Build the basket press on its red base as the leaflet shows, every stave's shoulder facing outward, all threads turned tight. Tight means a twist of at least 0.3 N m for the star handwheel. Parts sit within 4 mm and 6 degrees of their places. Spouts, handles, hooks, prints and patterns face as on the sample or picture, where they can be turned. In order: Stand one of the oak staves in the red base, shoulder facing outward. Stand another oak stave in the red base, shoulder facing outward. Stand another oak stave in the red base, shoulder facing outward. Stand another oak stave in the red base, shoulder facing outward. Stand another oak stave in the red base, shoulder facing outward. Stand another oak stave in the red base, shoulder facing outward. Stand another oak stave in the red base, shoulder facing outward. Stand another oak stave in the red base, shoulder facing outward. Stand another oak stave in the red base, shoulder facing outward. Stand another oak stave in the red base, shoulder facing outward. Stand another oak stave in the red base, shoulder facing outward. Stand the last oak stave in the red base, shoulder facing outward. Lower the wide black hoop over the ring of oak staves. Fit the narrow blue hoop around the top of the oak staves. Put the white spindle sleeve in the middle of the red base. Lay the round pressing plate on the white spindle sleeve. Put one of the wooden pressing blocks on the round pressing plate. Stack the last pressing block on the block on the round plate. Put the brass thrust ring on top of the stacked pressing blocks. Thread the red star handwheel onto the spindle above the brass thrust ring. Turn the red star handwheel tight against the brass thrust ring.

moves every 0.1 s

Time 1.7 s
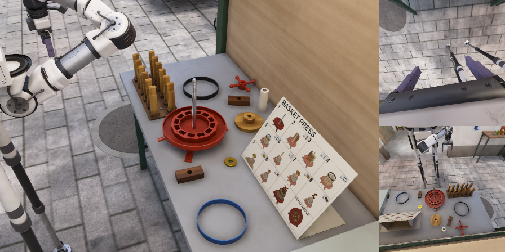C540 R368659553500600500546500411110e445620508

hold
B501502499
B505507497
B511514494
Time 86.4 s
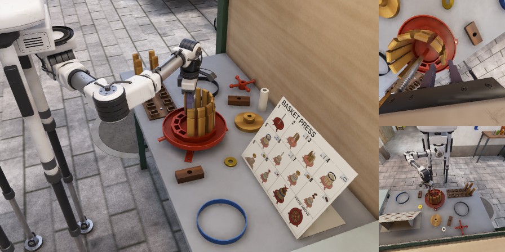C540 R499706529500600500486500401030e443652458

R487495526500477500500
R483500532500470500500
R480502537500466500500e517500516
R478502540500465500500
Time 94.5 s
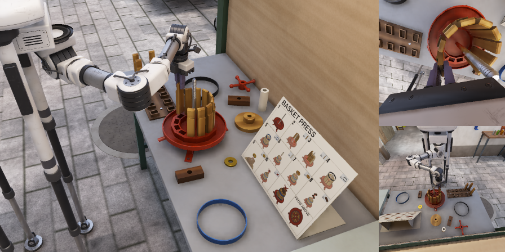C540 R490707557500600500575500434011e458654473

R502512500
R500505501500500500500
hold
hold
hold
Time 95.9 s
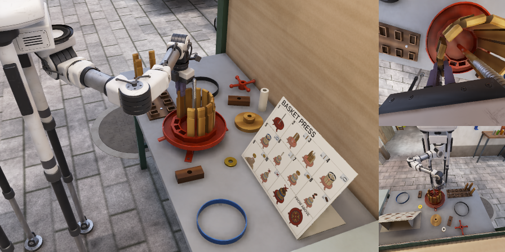C540 R490716557500600500574500433011e458659473

R500506500
hold
hold
R500501500500500500519
hold
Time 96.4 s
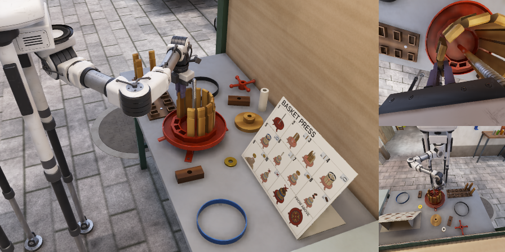C540 R490717557500600500574500433011e458660473

hold
hold
hold
hold
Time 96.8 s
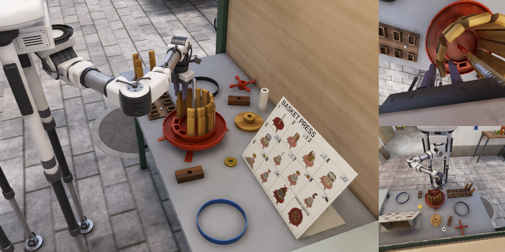C540 R490718557500600500575500433030e458660473

R500496500
R500490500
R500482501
R499473501500499500500
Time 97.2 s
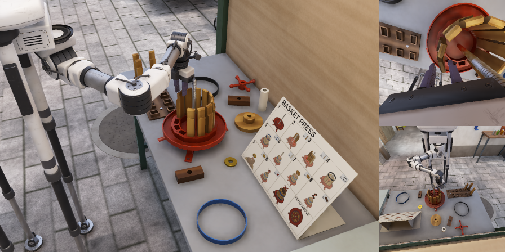C540 R490712558500600500575500433030e458658473

R497473505500495500500e503484505
R493481511500490500500
R488490519500483500500
R483498527500476500500
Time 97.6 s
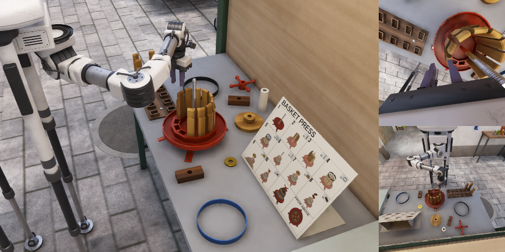C540 R486705564500600500586500449030e460653476

R479501534500471500500
R477502537500467500500e517499529
R476503539500466500500e517498531
R475503539500466500500
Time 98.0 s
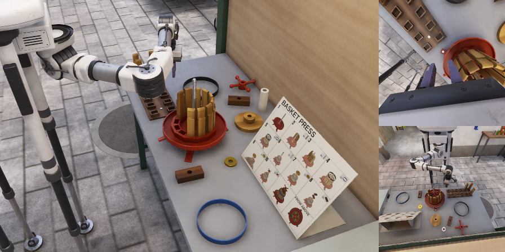C540 R476706580500600500600500496030e467653488

R475503539500465500500
R476503539500465500500
R476502539501466500500e512502538
R476502538501466500500e510501539
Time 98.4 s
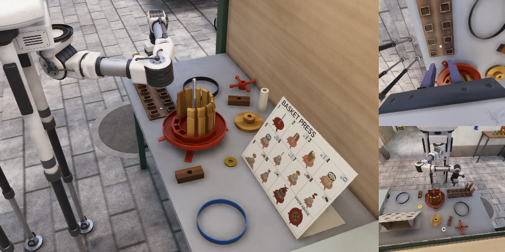C540 R465707597500600500588500547030e474655505

R476502538500466500500e508499543
R476503539500466500500e506500545
R475502539500466500500e504501545
R476501539501465500500e502502544
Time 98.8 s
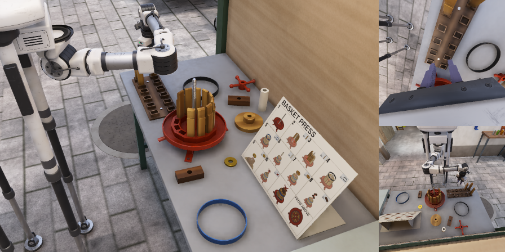C540 R455708614500600500553500584030e476655524

R475503538501465500500e499504544
R476504539500466500500e497501543
R477503538500467500500
R477501537501467500500
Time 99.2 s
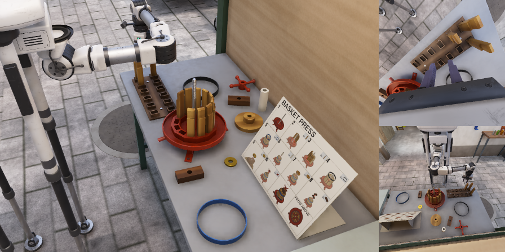C540 R444709631500600500505500600030e475656544

R479502533501470500500
R482504528500475500500
R487509522500481500500
R492516514501488500500e495505514
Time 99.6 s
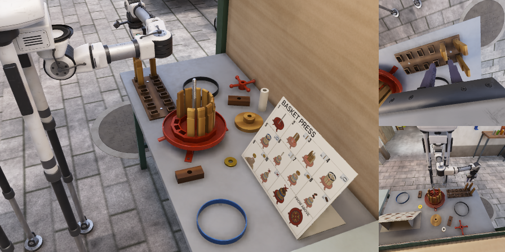C540 R437712643500600499471500596030e471658558

R496518507501493500500
R498514503
R499509501
hold
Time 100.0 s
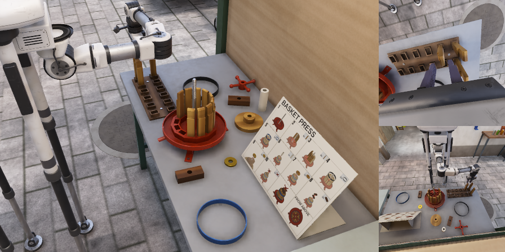C540 R436717644500600500467500594030e470660560

hold
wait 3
R500505500500501500500
R501512500500502500500
R501519500
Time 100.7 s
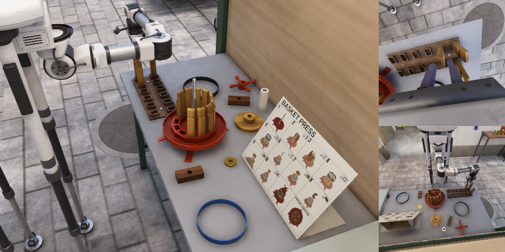C540 R436719644500600500468500595030e470662560

R500522500
R499519500
R500513500
R500507500
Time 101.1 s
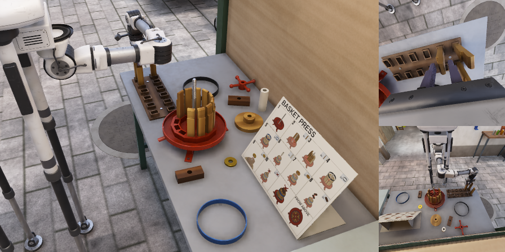C540 R437727644500600500469500595030e470666560

hold
R500500500
R500499500500500500470
hold
